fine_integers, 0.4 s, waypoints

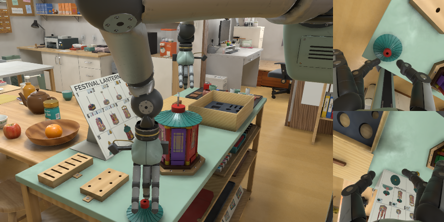R 560 -324 1019, -1 0 -100, -47 88 1, 62, tips 0 -41 146, 23 101 131, 0 39 148, -23 103 129. L 398 272 881, 0 1 -100, 47 -88 -1, 37, tips 0 28 145, 23 -101 131, 0 -27 147, -23 -101 131. Base. Camera 78 792 1310, 43 -84 -33, -89 -46 1
56007,-32430,101904,7524,-30366,-94,6228,0,-4068,14575,2303,10108,13059,0,3930,14778,-2303,10275,12909,39845,27202,88080,-30358,-7546,-2,3655,0,2773,14496,2303,-10054,13106,0,-2652,14708,-2303,-10061,13101,0,0,0

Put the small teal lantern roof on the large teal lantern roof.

56007,-32430,101906,7523,-30367,-99,12603,0,-7451,14527,2303,7496,14687,0,7388,14684,-2303,10191,12899,39844,27204,88077,-30367,-7549,1,3675,0,2788,14492,2303,-10365,12799,0,-2661,14702,-2303,-10273,12899,-18,-3,-3
